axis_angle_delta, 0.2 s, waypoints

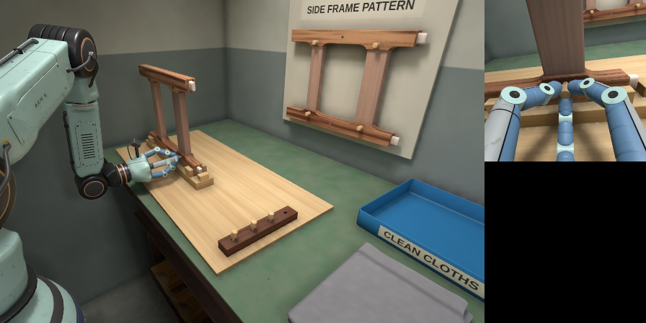R 451 263 74, 99 -15 0, -12 -79 -60, 8, tips 0 -13 145, 12 5 145, -9 6 145. Base. Camera 24 -461 467, 64 62 -45, 69 -72 -1

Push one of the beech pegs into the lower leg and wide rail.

position: 0.5 -0.1 0.0; rotation: 0.99 -0.15 -0.02 27.8; gripper: 0.0; thumb: 0.0 1.0 -0.5; index: -1.4 -0.7 -0.8; middle: 1.1 -0.8 -0.7
base: 0.0 0.0 0.0
